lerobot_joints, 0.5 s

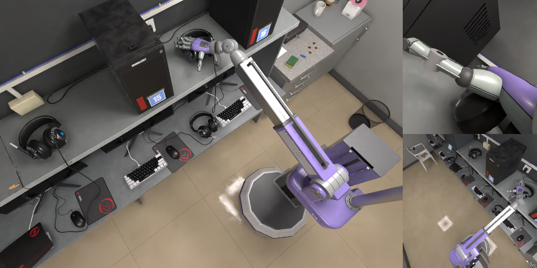R joints 88 108 319 46 -52 -48, 214 -907 615, 34 -43 -84, 54 -64 55, 93, tips 122 6 38, 26 137 96, 7 146 101, -19 140 93, -39 119 83. Torso joints 709. Camera 665 -177 1603, -22 -31 -92, -81 59 0
{"j1.pos": 88.1, "j2.pos": 107.6, "j3.pos": 318.7, "j4.pos": 46.0, "j5.pos": -52.3, "j6.pos": -47.7, "grip.pos": 100, "thumb_x.pos": 122.3, "thumb_y.pos": 5.7, "thumb_z.pos": 37.9, "index_x.pos": 25.8, "index_y.pos": 137.1, "index_z.pos": 96.2, "middle_x.pos": 6.6, "middle_y.pos": 145.7, "middle_z.pos": 100.6, "ring_x.pos": -19.1, "ring_y.pos": 140.2, "ring_z.pos": 93.2, "little_x.pos": -38.5, "little_y.pos": 118.6, "little_z.pos": 83.5, "t1.pos": 709.4}

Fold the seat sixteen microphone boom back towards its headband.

{"j1.pos": 88.1, "j2.pos": 107.4, "j3.pos": 321.9, "j4.pos": 43.1, "j5.pos": -54.3, "j6.pos": -45.2, "grip.pos": 100, "thumb_x.pos": 122.4, "thumb_y.pos": 5.4, "thumb_z.pos": 37.9, "index_x.pos": 25.7, "index_y.pos": 137.4, "index_z.pos": 96.2, "middle_x.pos": 0.3, "middle_y.pos": 136.5, "middle_z.pos": 110.4, "ring_x.pos": -12.3, "ring_y.pos": 143.7, "ring_z.pos": 88.7, "little_x.pos": -38.4, "little_y.pos": 118.4, "little_z.pos": 83.1, "t1.pos": 708.4}
